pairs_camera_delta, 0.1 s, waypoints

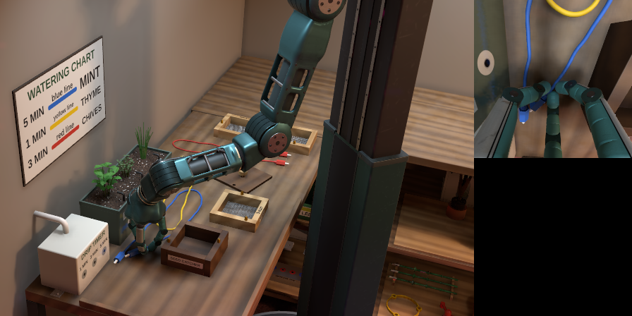R -226 218 1642, -6 86 50, 76 37 -54, 7, tips 0 -13 154, 11 6 154, -8 5 154. Base. Camera 1042, 6 -86 -50

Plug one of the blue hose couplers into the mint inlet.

position x=+0 y=+3 z=+2 rotation rx=+0.3 ry=-0.1 rz=+0.1 grip=-7 thumb thumb_x=+0 thumb_y=+3 thumb_z=-1 index index_x=-3 index_y=-2 index_z=-2 middle middle_x=+5 middle_y=-2 middle_z=-2 | base forward=+0 left=+0 turn_left=+0.0
